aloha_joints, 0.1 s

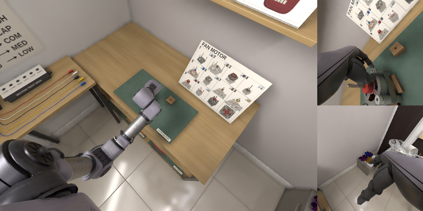R joints -3 7 135 -21 -100 67, 402 -362 246, 31 13 -94, 38 -92 0, 96, tips 15 -12 123, 26 105 124, 5 106 125, -16 106 122, -40 102 103. L joints 3 6 98 -18 -58 5, 515 377 104, 9 36 -93, -99 -8 -13, 6, tips 14 -32 123, 22 -61 125, 5 -45 63, -12 -43 56, -28 -40 51. Torso joints 480. Base. Head 43 63. Camera 206 43 833, 33 31 -89, 68 -73 0
[0.049, 0.097, 1.715, -0.321, -1.017, 0.082, 0.06, 0.014, -0.032, 0.123, 0.022, -0.061, 0.125, 0.005, -0.045, 0.063, -0.012, -0.043, 0.056, -0.028, -0.040, 0.051, -0.052, 0.120, 2.349, -0.374, -1.747, 1.161, 1.00, 0.015, -0.012, 0.123, 0.026, 0.105, 0.124, 0.005, 0.106, 0.125, -0.016, 0.106, 0.122, -0.040, 0.102, 0.103, 0.480, 0.000, 0.000, 0.000, 0.754, 1.101]

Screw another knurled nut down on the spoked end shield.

[0.177, -0.026, 1.511, -0.735, -1.205, 0.549, 0.09, 0.015, -0.030, 0.124, 0.022, -0.062, 0.125, 0.005, -0.045, 0.063, -0.012, -0.042, 0.056, -0.028, -0.040, 0.051, -0.051, 0.120, 2.349, -0.373, -1.748, 1.161, 1.00, 0.015, -0.012, 0.123, 0.026, 0.105, 0.124, 0.005, 0.106, 0.125, -0.016, 0.106, 0.122, -0.040, 0.102, 0.103, 0.480, 0.000, 0.000, 0.000, 0.754, 1.101]
